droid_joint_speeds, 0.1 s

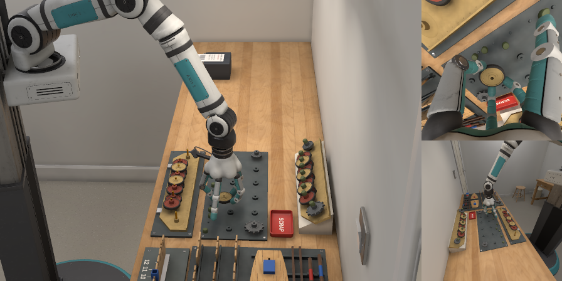R joints 31 63 88 0 29 -23, 545 -287 59, 0 0 -100, 99 -15 0, 45, tips 0 -30 145, 102 -33 138, 18 25 146, -18 25 146, -102 -33 138. Torso joints 877. Base. Camera 293 -1779 1173, 13 84 -52, 99 -17 -4

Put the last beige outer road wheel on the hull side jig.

[0.02, -0.42, 0.92, 0.00, -0.52, 0.06, 0.81, 0.000, -0.011, 0.011, -0.028, 0.006, 0.014, 0.003, 0.009, 0.010, -0.009, 0.010, 0.009, -0.010, -0.006, -0.001, 0.000, 0.000, 0.000, 0.00]
